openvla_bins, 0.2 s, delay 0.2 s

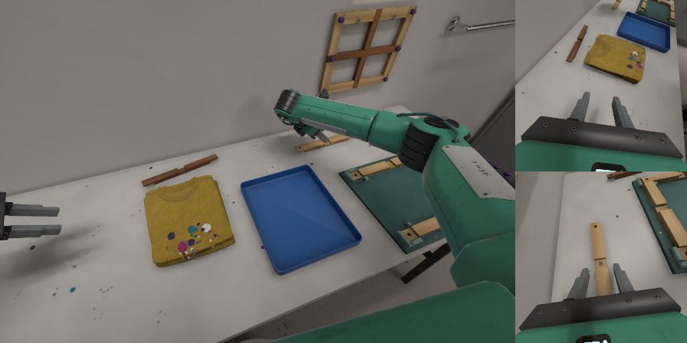R 227 -133 841, 65 31 69, 36 67 -65, 46. L -434 104 493, 61 17 78, 57 59 -57, 43. Base. Camera 572, 0 -69 -72

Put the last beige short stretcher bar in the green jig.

129 134 135 128 128 128 106 128 128 128 128 128 128 99 128 128 128
